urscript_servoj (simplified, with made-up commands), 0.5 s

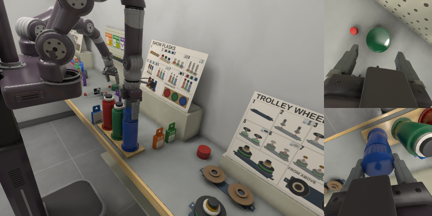R joints 22 27 20 133 70 0 97, 292 -281 206, 0 0 -100, 16 99 0, 63. L joints 23 68 26 50 0 21 0, 570 410 82, 25 11 -96, 40 -92 0, 84. Torso joints 854. Base. Camera -95 -855 598, 63 63 -46, 74 -66 10
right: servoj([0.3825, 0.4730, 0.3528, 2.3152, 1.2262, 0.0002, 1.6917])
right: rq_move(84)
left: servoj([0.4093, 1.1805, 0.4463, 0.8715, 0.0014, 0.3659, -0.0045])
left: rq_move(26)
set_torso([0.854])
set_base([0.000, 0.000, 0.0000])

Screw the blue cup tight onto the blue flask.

right: servoj([0.3921, 0.5211, 0.2704, 2.3596, 1.0154, 0.0102, 1.4822])
right: rq_move(44)
left: servoj([0.4096, 1.5187, 0.2536, 0.5918, -0.0033, 0.5052, 0.0078])
set_base([0.000, 0.000, 0.0001])
